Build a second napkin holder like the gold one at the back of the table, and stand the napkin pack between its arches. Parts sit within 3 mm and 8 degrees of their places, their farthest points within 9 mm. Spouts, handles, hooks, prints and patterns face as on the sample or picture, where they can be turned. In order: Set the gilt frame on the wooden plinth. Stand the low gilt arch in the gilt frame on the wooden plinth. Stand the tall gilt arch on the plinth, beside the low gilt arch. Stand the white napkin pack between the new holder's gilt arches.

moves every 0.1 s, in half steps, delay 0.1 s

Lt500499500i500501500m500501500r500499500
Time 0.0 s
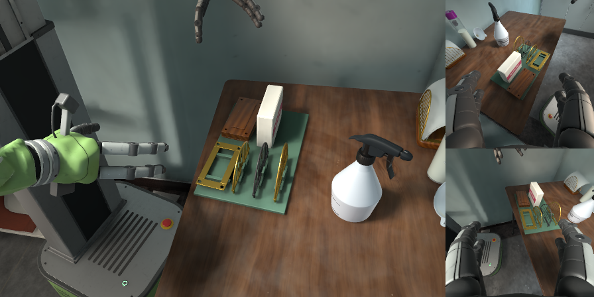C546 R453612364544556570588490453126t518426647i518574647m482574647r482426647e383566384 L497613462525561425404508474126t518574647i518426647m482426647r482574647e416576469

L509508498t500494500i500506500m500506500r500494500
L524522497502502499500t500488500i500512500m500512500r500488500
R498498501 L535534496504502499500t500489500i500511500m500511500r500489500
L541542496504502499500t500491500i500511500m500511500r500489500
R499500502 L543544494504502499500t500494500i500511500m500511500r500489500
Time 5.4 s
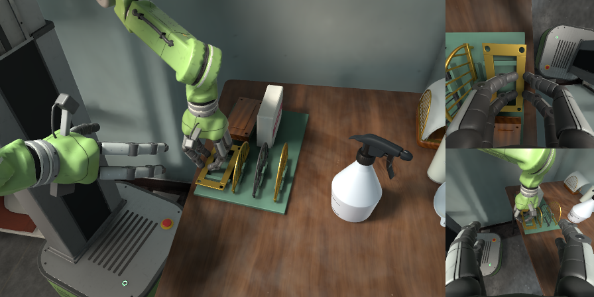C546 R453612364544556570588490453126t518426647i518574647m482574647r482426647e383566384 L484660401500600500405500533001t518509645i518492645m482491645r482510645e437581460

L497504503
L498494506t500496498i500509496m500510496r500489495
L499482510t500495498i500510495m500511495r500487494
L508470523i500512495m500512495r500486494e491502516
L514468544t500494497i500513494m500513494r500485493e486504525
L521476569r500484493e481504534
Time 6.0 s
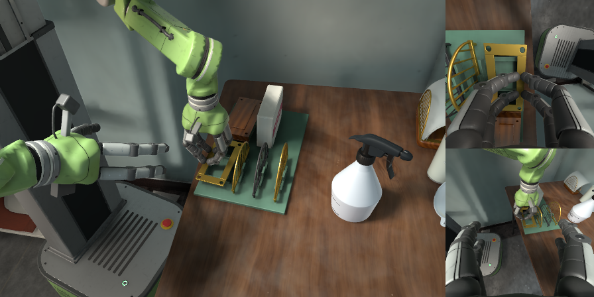C546 R453613364544556570588490453126t518426647i518574647m482574647r482426647e383566384 L485656405500600500405500533000t518508644i518493645m482492645r482510646e435581464

L525484585500502500500t500493497e478502537
L528490594e477502535
L530490595m500513493r500484492e479502529
L534494589
L536502582502502499500
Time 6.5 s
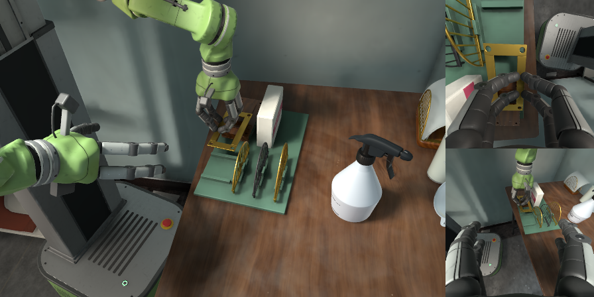C546 R453613364544556570588490453126t518426647i518574647m482574647r482426647e383566384 L492652428499600499406500533000t518508645i518493645m482492645r482510646e429582472

L539512564
L539520543
L537514517
L532504497
L528500490
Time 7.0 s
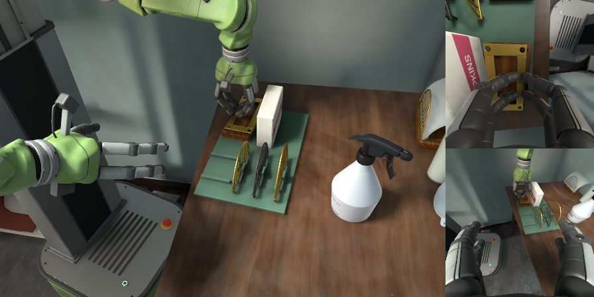C546 R453612364544556570588490453126t518426647i518574647m482574647r482426647e383566384 L501656439499600500406499534000t518508645i518493645m482492645r482510646e433582472

L526498489
L524496490
L516498494
L493496504501500504500
L467496511502500509500
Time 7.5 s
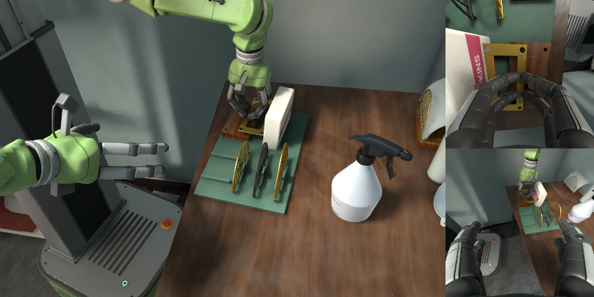C546 R453613364544556570588490453126t518426647i518574647m482574647r482426647e383566384 L508656437500600501406499534000t518508645i518493645m482492645r482510646e439582469

L456494516503500509500
L455494518505500510500
L472496510504500507500
L489498503
hold
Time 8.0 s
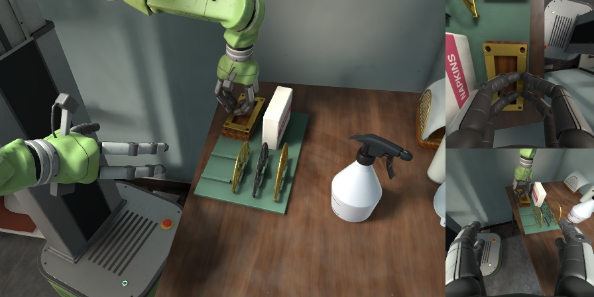C546 R453612364544556570588490453126t518426647i518574647m482574647r482426647e383566384 L499655440492600504406491534000t518508645i518493645m482492645r482510646e435581470

hold
L502502501503500503500
L500506500505498506500
L498508499
L498506499
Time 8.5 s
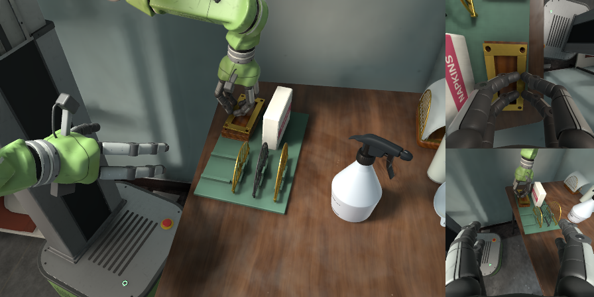C546 R453613364544556570588490453126t518426647i518574647m482574647r482426647e383566384 L499655440489599506407488533000t518508645i518493645m482492645r482510646e438581469

hold
L495500503
hold
hold
hold
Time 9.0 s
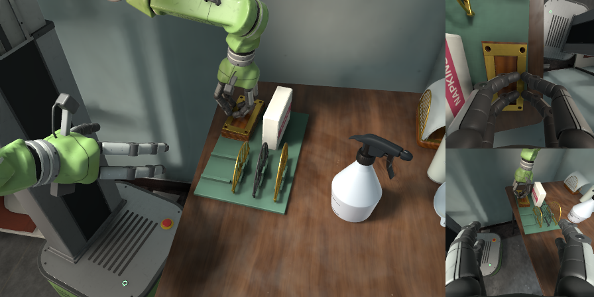C546 R453613364544556570588490453126t518426647i518574647m482574647r482426647e383566384 L499656440489599506406488533000t518508645i518493645m482492645r482510646e437581469

Lt500494497i500511495m500511495r500486493
Lt500499499i500504498m500504498r500493496
Lt500505501i500495501m500496501r500501500
Lt500507502i500492502m500493502r500504501
Li500492502m500492502r500505501
Lm500495501
Li500498500
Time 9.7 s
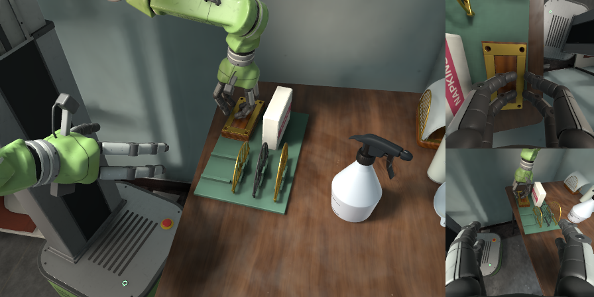C546 R453613364544556570588490453126t518426647i518574647m482574647r482426647e383566384 L499656440489599506406488533013t518515646i518486646m482486646r482514647e437581469

L499498502
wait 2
L498498501
hold
L498496499
L500494500
L500486494
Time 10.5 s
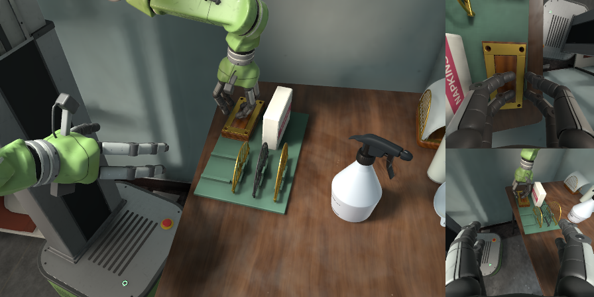C546 R453613364544556570588490453126t518426647i518574647m482574647r482426647e383566384 L499655440489599506406488533015t518515647i518485646m482485647r482515647e437581469

L499476483497500495500
L500470465491500487500
L500466446485498481500
L500462431482498476500
L499460420481498473500
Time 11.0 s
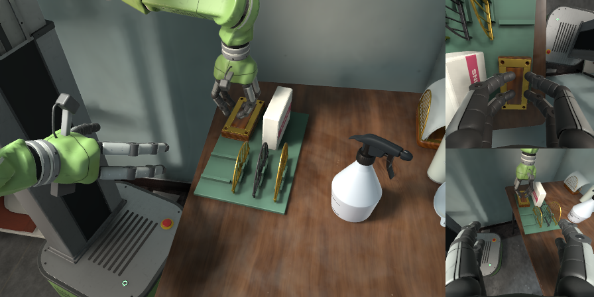C546 R453613364544556570588490453126t518426647i518574647m482574647r482426647e383566384 L500648428502600497406503533015t518515647i518485646m482485647r482515647e433581471

L501458413483498480500
L505456407490498491500
L505456406500496500500
L506456404505496510500
L506482416510498516500e565478423
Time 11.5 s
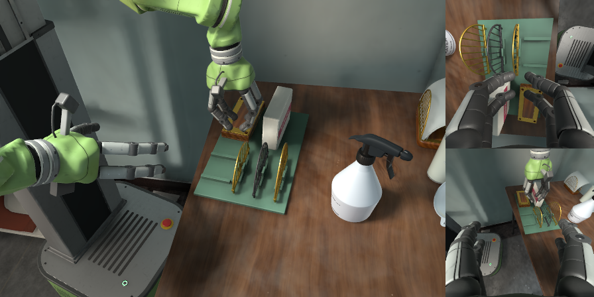C546 R453613364544556570588490453126t518426647i518574647m482574647r482426647e383566384 L501636404509599492405511530015t518515647i518485646m482485647r482515647e440577461

L503528440514500517500
R498498501 L499556468511500512500
L499552489505500506500
L498536501
L499514504
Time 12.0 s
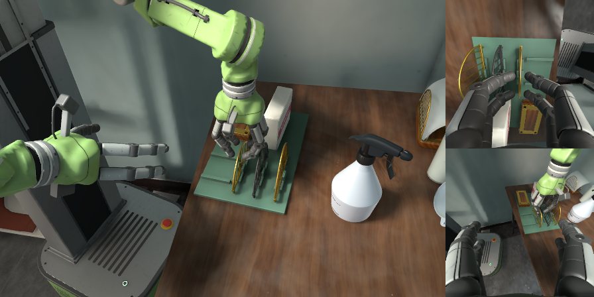C546 R453613364544556570588490453126t518426647i518574647m482574647r482426647e383566384 L502646395500600500405500530015t518515647i518485646m482485647r482515647e449576450

hold
L499500502
hold
L499502502t500495500i500504500m500505500r500495500
L499506502
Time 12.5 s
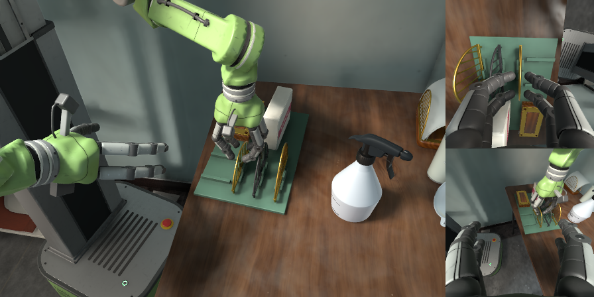C546 R453613364544556570588490453126t518426647i518574647m482574647r482426647e383566384 L502647395500600500405500530013t518514647i518485646m482486647r482514647e449576451

L498508501t500495500i500504500m500505500r500495500
Lt500495500i500504500m500505500r500495500
Lt500495500i500504500m500505500r500495500
Lt500495500i500504500m500505500r500495500
L499492502i500505500m500504500r500496500
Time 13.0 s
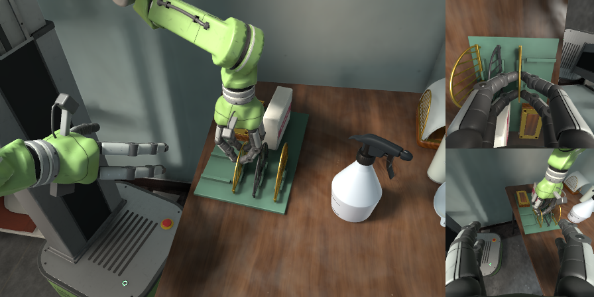C546 R453612364544556570588490453126t518426647i518574647m482574647r482426647e383566384 L501648395500600500405500530000t518506647i518491647m482492647r482507647e449576451

L499478502t500499499i500503500m500502499r500499499
L501464511497500497500t500489494i500516492m500517491r500483491
L500454527494500492500t500478487i500529481m500531480r500469480
L501462552489500486500t500472481i500537471m500538471r500461471
L505480581486502483500i500536473m500535473r500464472
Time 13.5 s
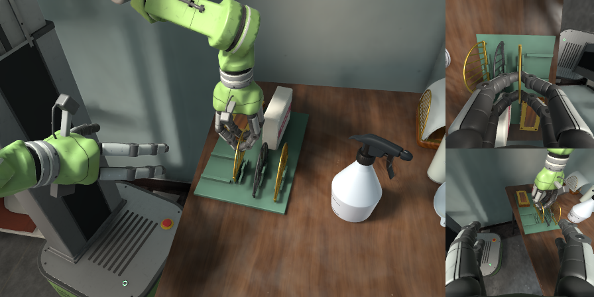C546 R453613364544556570588490453126t518426647i518574647m482574647r482426647e383566384 L502640400506600495405507530000t520501644i518496645m482497645r482504646e443577457

L507496596489504486500t498477485i500535475r500463472
L508500598497504495500t498478485i500534475m500535473
L510502593507504506500r500462471
L511502583514504515500
L510504566514502515500
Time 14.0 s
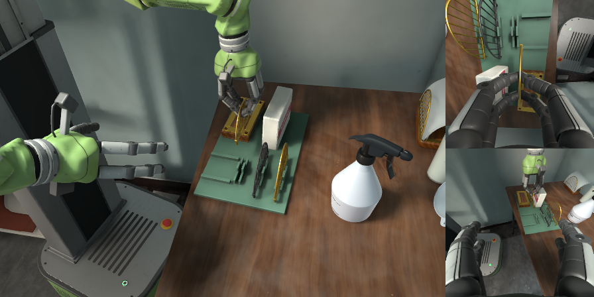C546 R453612365544556570588490453126t518426647i518574647m482574647r482426647e383566384 L504639422508599493406510533000t520500644i518496644m482498644r482505646e435579469

L507510548511502512500
L503510530506500508500i501534475
L500504515503500503500i501534475
Lt498479486i501534475
L498498501i501534475
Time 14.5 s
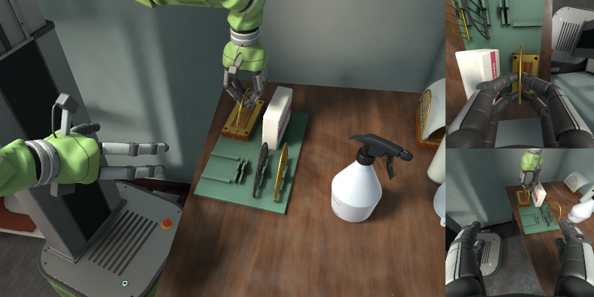C546 R453612364544556570588490453126t518426647i518574647m482574647r482426647e383566384 L505641432500600499406500534000t520500644i518496644m482498645r482505646e437579469

Li501534475
L507502506502500499500i501534475
L520504518502502494500t497479486i501534475
L524506524502504494500i501534475
L520506523502504494500i502534475
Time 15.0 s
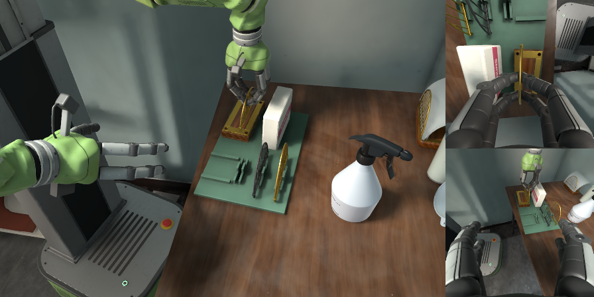C546 R453613364544556570588490453126t518426647i518574647m482574647r482426647e383566384 L509642435502600501407502535000t520500644i518496644m482498644r482505646e438579469

L512508514i502534475
L504508507i502534475
L499512502i502534475
L498514499i502534475
L498518501i502534475
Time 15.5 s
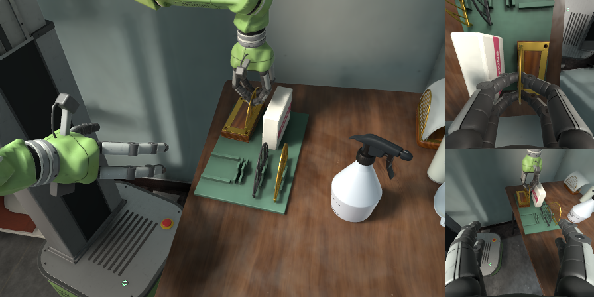C546 R453612364544556570588490453126t518426647i518574647m482574647r482426647e383566384 L511645436504600501407503536000t520500644i518496644m482498644r482505646e439580469

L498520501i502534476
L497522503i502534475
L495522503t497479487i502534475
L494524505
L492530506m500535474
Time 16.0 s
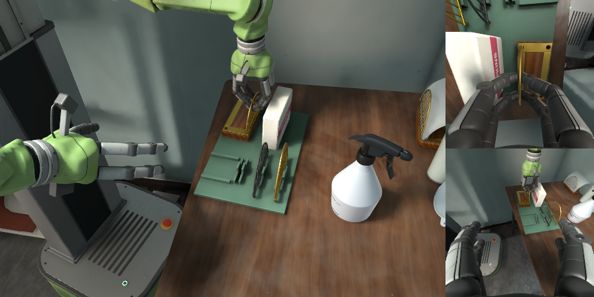C546 R452612364544556570588490453126t518426647i518574647m482574647r482426647e383566384 L511648436505600501407504536000t520500644i518495644m482498644r482505646e439580469

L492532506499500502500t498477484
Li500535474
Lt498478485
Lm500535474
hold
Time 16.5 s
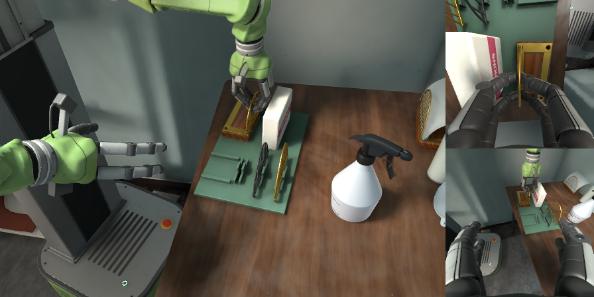C546 R452612364544556570588490453126t518426647i518574647m482574647r482426647e383567384 L510650436505600501407505537000t520498642i518493646m482497644r482505646e438581469

L494518505t499483489i500535476m500531478r500466475
L497514503t499497498i500519489m500515491r500482489
L499510504t499513503i500499498m500494500r500504498
L499506502t499519505i500492500m500486503r500512501
L498504501t499521506m500483504r500513502
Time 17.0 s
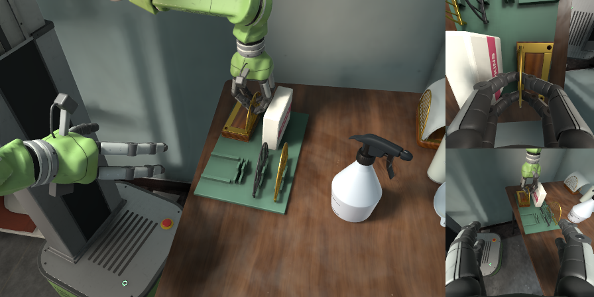C546 R453612364544556570588490453126t518426647i518574647m482574647r482426647e383567384 L511650436505600501407504536000t520501641i518489646m482496644r482508645e439581469

L497502503t498521507m500488503r500510502
Lt498519506m500496500r500506500
L494504507t498518506r500503500
L494502507t499517505
L499492502t500499500r500497500
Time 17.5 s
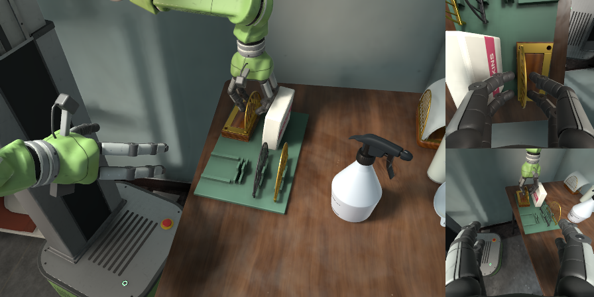C546 R453612364544556570588490453126t518426647i518574647m482574647r482426647e383567384 L511650436504600501407504536028t517527649i518483647m482483646r482521647e438581469

L500480500t501491498r500496500
L498462499
L499440496497500495500t501495499
L499418489495500488500
L503418468489498482500
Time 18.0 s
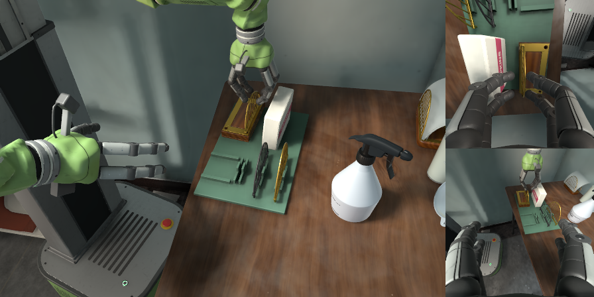C546 R453612364544556570588490453126t518426647i518574647m482574647r482426647e383566384 L511637435509600499407508536019t519518647i518483647m482483646r482517647e436578470

L512438439484498478500
L519460414482496478500
L524476399482496482500
L525484395488496492500
L528486393498496508500
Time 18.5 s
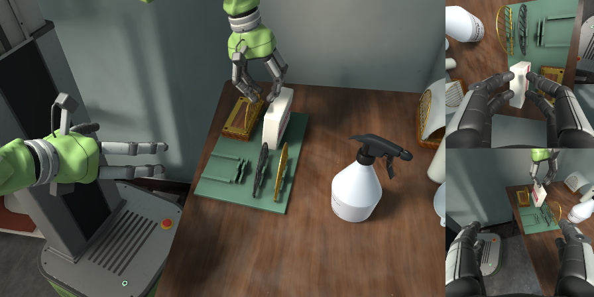C546 R453612364544556570588490453126t518426647i518574647m482574647r482426647e383566384 L516627415524596487409527531018t519517647i518483647m482483646r482517647e437578468

L530490394507496519500
L529500396513496527500
L521524416514498529500
L513556450514498523500
L504570478511500514500
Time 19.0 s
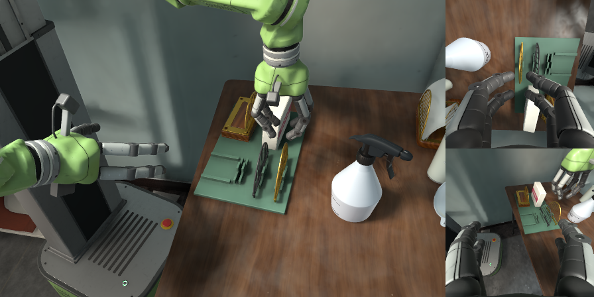C546 R453613364544556570588490453126t518426647i518574647m482574647r482426647e383566384 L523632389503600498404503529018t519517647i518483647m482483646r482517647e463565442

L499562496505500506500
L497540503499500502500
hold
L499502504
hold
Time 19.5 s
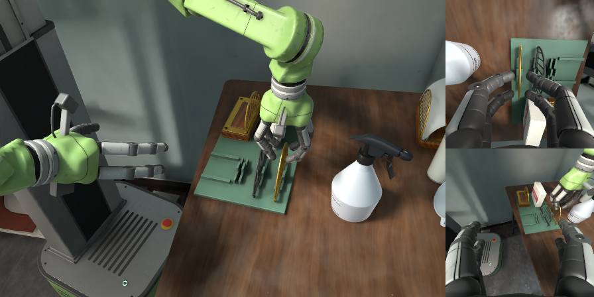C546 R453612364544556570588490453126t518426647i518574647m482574647r482426647e383566384 L523641388500600500404500529018t519517647i518483647m482483646r482517647e466564439

hold
L499474504
L494452513
L483452543499502498500
L467470576499502498500
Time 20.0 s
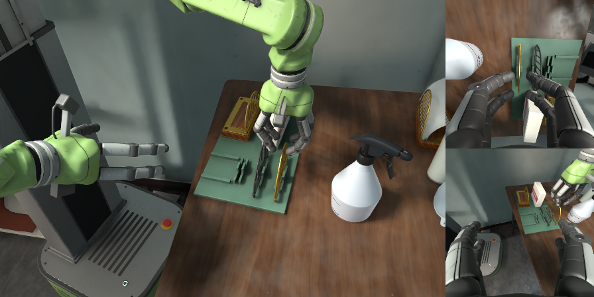C546 R453613364544556570588490453126t518426647i518574647m482574647r482426647e383566384 L522635390500600500404500529018t519517647i518483647m482483646r482517647e465564440

L497498503500500500500
hold
hold
hold
hold
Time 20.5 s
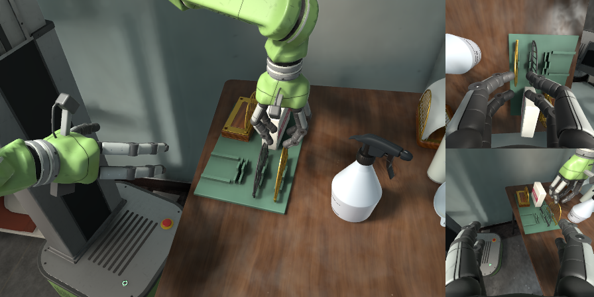C546 R453613364544556570588490453126t518426647i518574647m482574647r482426647e383567384 L522634392501600500404501530018t519517647i518483647m482483646r482517647e463565442

R497498503 L496496507
R502500499 L488492526499500498500
R509502492 L480490546497500495500
R514504488 L469498570497502491500
R517506486 L461504589497504489500
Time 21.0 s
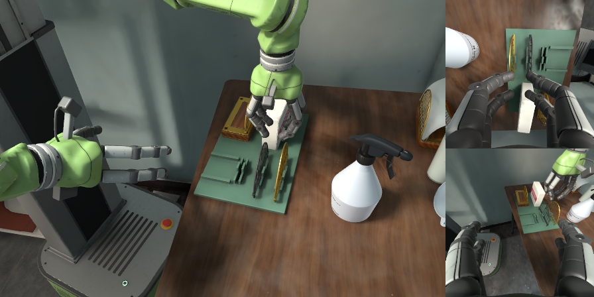C546 R455613362544556570588490453126t518426647i518574647m482574647r482426647e384567382 L518633400505600498405505530018t519517647i518483647m482483646r482517647e455569451

R514506488 L456508598497504489500
R511502491 L455508601496502486500
R506502493 L453510603496502486500
R503500497 L458512600496502486500
R501500498 L481520590497502489500
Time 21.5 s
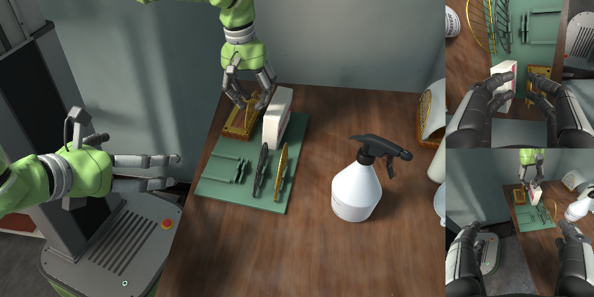C546 R458614360544556570588490453126t518426647i518574647m482574647r482426647e387568378 L507635426517598493407518532018t519517647i518483647m482483646r482517647e431577472

R500500500 L507530575500502494500
L517536547
L515534519
L511520505
L508506500
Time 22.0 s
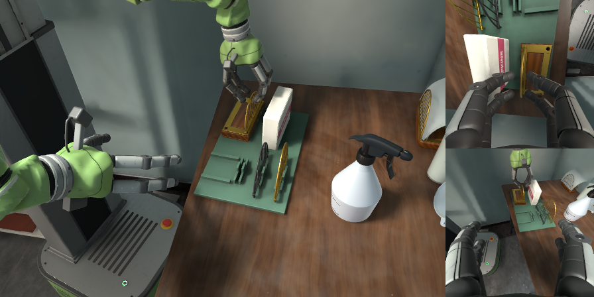C546 R458615359544556570588490453126t518426647i518574647m482574647r482426647e387568378 L509643437519598493408520533018t519517647i518483647m482483646r482517647e427579474

L507498498
L505498497
hold
hold
L498498501
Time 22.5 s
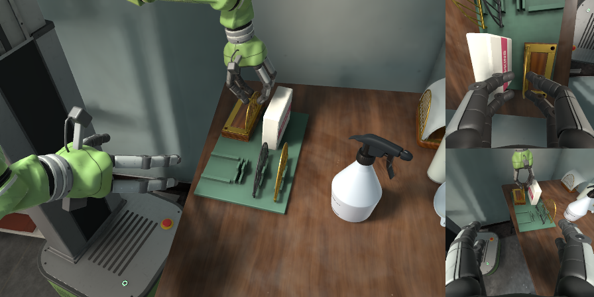C546 R458615359544556570588490453126t518426647i518574647m482574647r482426647e387568378 L511643436519598493408521533018t519517647i518483647m482483646r482517647e429579473

L495496503
hold
hold
hold
hold
hold
